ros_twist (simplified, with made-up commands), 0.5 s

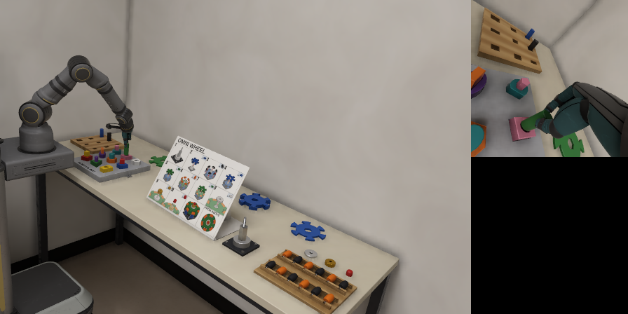R 498 -23 904, 6 2 -100, 75 66 6, 3, tips 16 28 104, 15 48 106, 5 38 53. Base. Camera -680 -1651 1597, 74 58 -33, 65 -75 13

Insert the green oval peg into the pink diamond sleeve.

twist: {linear: {x: 0.000, y: 0.000, z: -0.013}, angular: {x: 0.00, y: 0.00, z: 0.00}}
gripper: {position: 0.000}
thumb: {thumb_x: 0.000, thumb_y: 0.000, thumb_z: 0.000}
index: {index_x: 0.000, index_y: 0.000, index_z: 0.000}
middle: {middle_x: 0.000, middle_y: 0.000, middle_z: 0.000}
cmd_vel: {linear: {x: 0.000, y: 0.000}, angular: {z: 0.000}}
